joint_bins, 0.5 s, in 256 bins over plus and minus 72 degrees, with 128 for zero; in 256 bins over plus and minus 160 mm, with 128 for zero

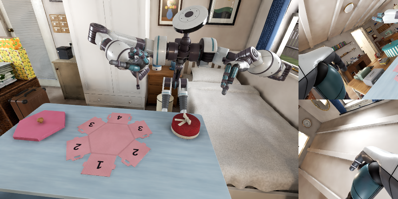R joints -21 121 45 124 -40 -78 50, 786 -316 1305, 71 -58 40, 35 78 51, 70, tips 22 -6 153, 21 115 155, 8 54 93. L joints 105 65 -58 129 52 -44 44, 710 128 1165, 51 -35 -78, -66 43 -62, 70, tips 22 5 153, 21 -115 155, 8 -54 93. Torso joints 374. Camera 1352 -170 1461, -85 -6 -52, -9 100 2

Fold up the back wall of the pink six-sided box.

126 137 135 115 207 140 119 92 128 141 125 129 115 117 128 128 128 139 97 110 121 122 107 111 105 128 119 128 128 135 127 128 128 128 128
